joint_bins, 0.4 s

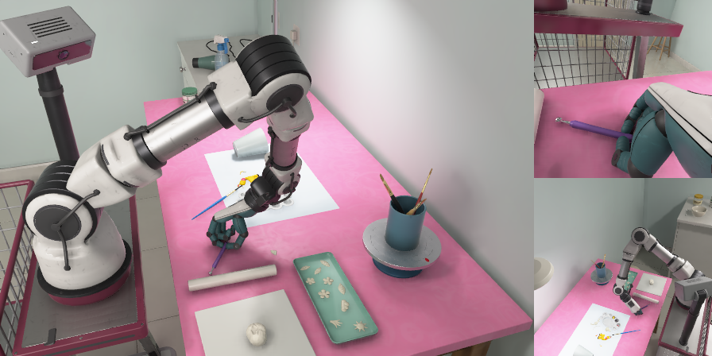R joints 12 56 35 119 -12 52 -104, 563 23 747, -25 -33 -91, -80 60 0, 0, tips 18 35 105, 19 55 107, 7 43 72, -10 41 64. Camera 430 -850 1518, 23 81 -54, 96 -28 -1

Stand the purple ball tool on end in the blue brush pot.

134 113 137 132 135 139 128 0 128 126 129 128 129 129 128 128 126 128 128 124
